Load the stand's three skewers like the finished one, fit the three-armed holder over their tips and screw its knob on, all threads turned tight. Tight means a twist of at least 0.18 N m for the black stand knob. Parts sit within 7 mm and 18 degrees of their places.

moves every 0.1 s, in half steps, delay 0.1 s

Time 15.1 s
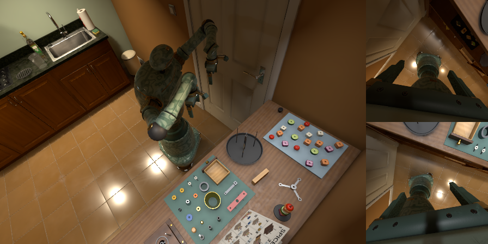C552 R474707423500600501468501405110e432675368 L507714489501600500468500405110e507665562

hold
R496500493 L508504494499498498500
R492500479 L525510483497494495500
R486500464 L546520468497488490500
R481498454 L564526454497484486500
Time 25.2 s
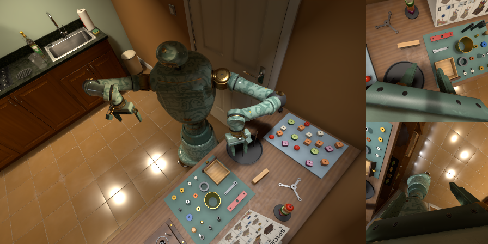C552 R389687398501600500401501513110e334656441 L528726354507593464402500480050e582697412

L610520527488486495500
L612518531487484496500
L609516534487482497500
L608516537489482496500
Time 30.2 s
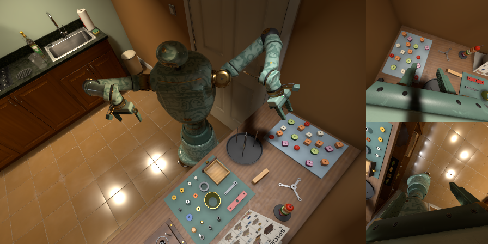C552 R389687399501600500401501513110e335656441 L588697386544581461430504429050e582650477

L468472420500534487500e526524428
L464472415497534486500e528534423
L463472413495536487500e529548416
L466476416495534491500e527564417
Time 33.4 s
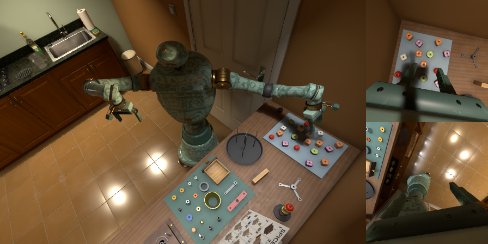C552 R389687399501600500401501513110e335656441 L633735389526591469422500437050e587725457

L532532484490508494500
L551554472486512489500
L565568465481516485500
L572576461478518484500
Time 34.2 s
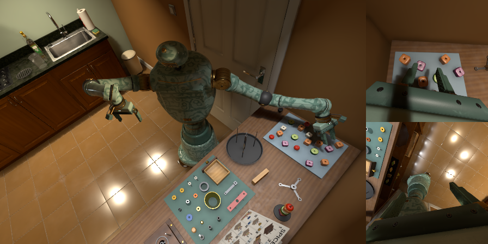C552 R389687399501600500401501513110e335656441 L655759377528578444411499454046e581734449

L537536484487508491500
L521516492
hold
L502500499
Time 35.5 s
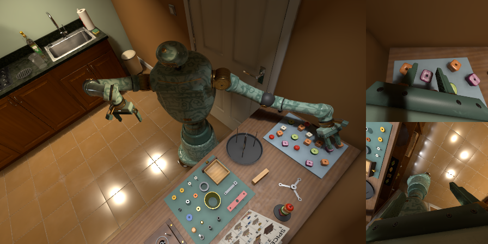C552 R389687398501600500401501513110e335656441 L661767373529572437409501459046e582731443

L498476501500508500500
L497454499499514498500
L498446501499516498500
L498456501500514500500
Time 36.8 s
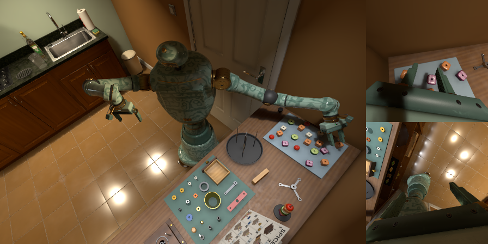C552 R389687399501600500401501513110e335656441 L659756371519571433404501473046e585726443

L440514456500530500500
L433520456500534500500
L431522461500536500500
L435524468500536500500
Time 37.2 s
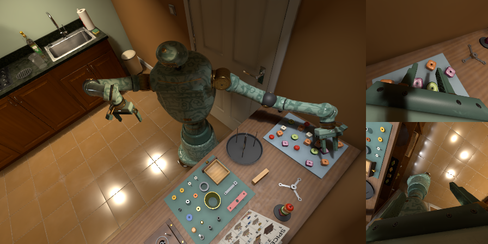C552 R389687399501600500401501513110e335656441 L646760363505572431400501494046e583728440

L435522473498534501500
L437522474498532501500
L443520475500530500500
L455514478500526500500
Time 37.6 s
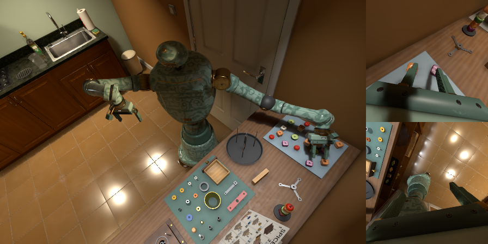C552 R389687399501600500401501513110e335656441 L633765357488572431402501518046e581730437

L469508482500516500500
L484502490500508500500
hold
L500498500
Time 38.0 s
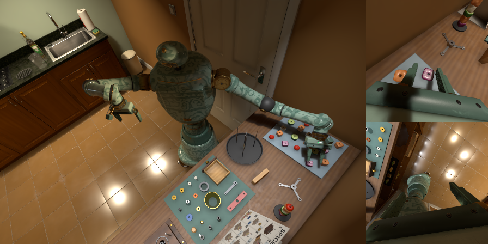C552 R389687398501600500401501513110e335656441 L627767353481572433404501528046e580730434

hold
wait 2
L496488506500496500497
L495476512500490500497
L493464517500484500500
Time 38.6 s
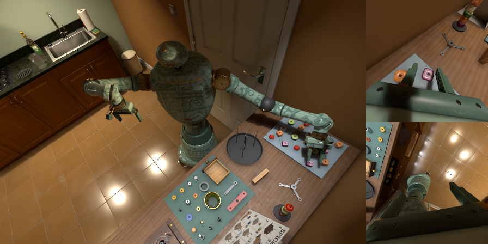C552 R389687398501600500401501513110e335656441 L627766353481572433404501527045e580731434

L493456517498480501500
L492462515498482501500
L495474512500488500500
L496486506
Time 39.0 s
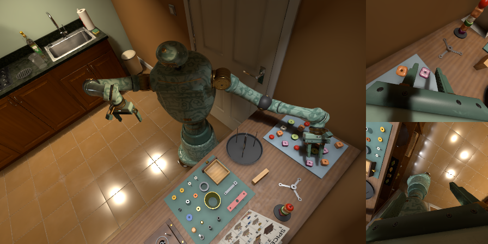C552 R389687399501600500401501513110e335656441 L626759356490571431401501516043e579735442

hold
L500498500
hold
hold
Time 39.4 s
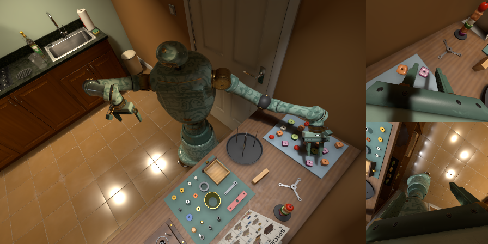C552 R389687398501600500401501513110e335656441 L626756357492572431401501512043e579736443

hold
L500518500500506500500
L497536499500512500500
L497542499499516498500
L497538499499514498500
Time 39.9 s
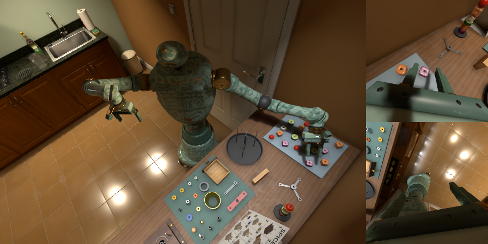C552 R389687399501600500401501513110e335656441 L625760357489572431401501517043e579736442

L500536500
L500534500500502500500
L501532502
L501530502
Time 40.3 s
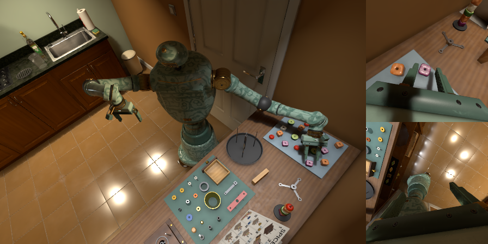C552 R389687399501600500401501513110e335656441 L625768357485571432403502523043e578736440

L500526500
L500522500500500500497
L501514502500500500496
L500506500
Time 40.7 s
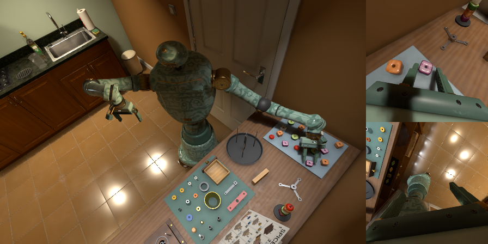C552 R389687398501600500401501513110e335656441 L625773357485571432403502523042e577737439

L500500500500500500497
hold
L501498502500500500497
hold
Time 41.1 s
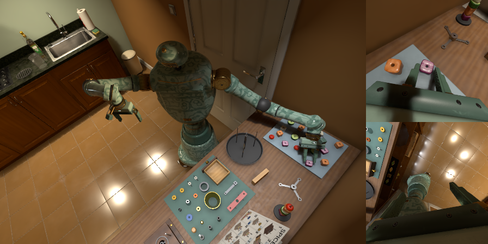C552 R389687398501600500401501513110e335656441 L625774357485571432403502524036e577737439

L500500500500500500497
hold
L500500500500500500497
hold
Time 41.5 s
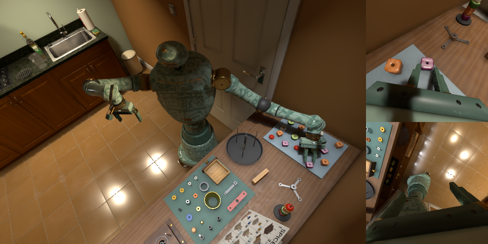C552 R389687399501600500401501513110e335656441 L625774357485572432403502524030e577737439

L500498500500500500497
hold
L500498500500500500497
L499500503500500500520
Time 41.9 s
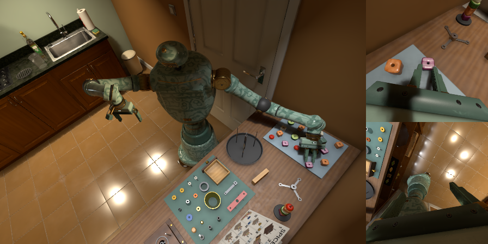C552 R389687399501600500401501513110e335656441 L625774357485572432403502524024e577737439

hold
hold
L500498500
hold
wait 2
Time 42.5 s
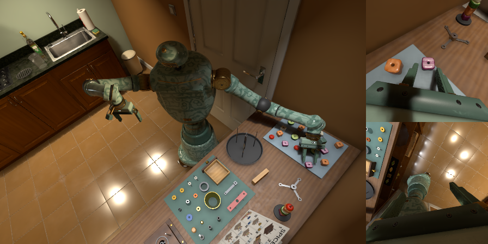C552 R389687398501600500401501513110e335656441 L625774357485572432403502524044e577737439

L500486500
L500466500
L498454501
L499450503e505494502
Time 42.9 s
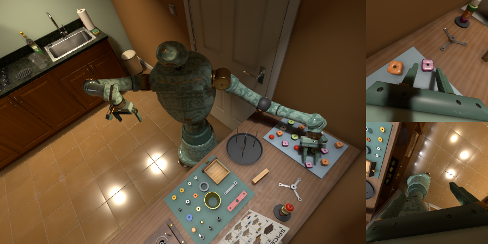C552 R389687398501600500401501513110e335656441 L625770357485572432403502523044e577737440

L499450503
L498452501
L498456501
L500460500
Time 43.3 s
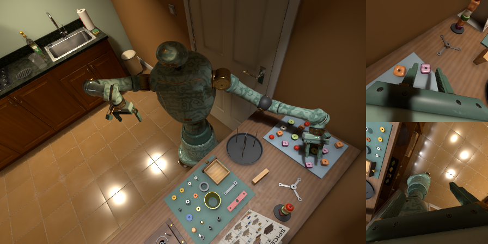C552 R389687398501600500401501513110e335656441 L625761357485572432403502523044e579735440

L500474500
L500488500
hold
hold
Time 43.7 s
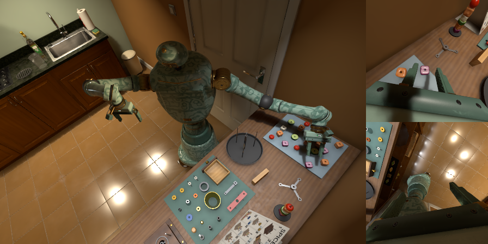C552 R389687398501600500401501513110e335656441 L625756357485572432403502523044e580733441

hold
L496518497500494500500
L496536493500490500500
L494546492498488501500
L495540491497488499500
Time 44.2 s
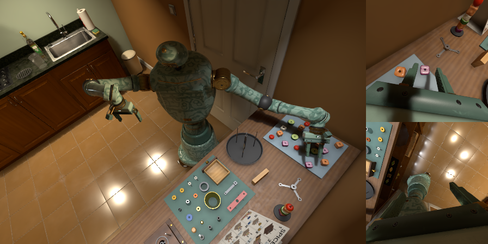C552 R389687399501600500401501513110e335656441 L625759357487572431402501520044e579735441

L497536495
L500534500
L501532502
L500530500
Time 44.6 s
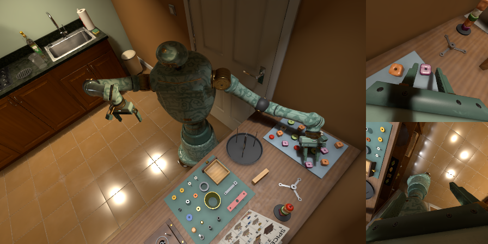C552 R389687398501600500401501513110e335656441 L624767355491571430401502515044e576739441

L500528500
L500522500500500500497
L500514500500500500496
L500506500500500500497
